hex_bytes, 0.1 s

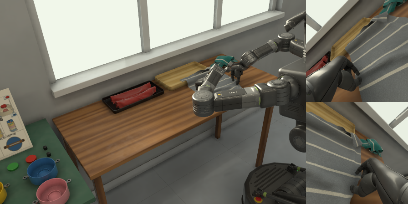R 456 920 1589, 0 100 0, -23 0 97, 23, tips 14 19 125, 15 70 126, 7 43 73, -9 40 66, -21 39 59. L 247 922 1460, 0 100 1, 52 1 -85, 0, tips 16 -37 123, 16 -58 124, 6 -45 65, -10 -41 59, -21 -41 53. Base. Camera 937, -3 55 83, 100 6 0

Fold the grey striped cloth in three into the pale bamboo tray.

8088047ED800800800CD88018407FF8017CE8008008008008008008008008008007FA7FF7EC800800800FEE7FE8148027FD7F3803800800800800800800800800800800800800
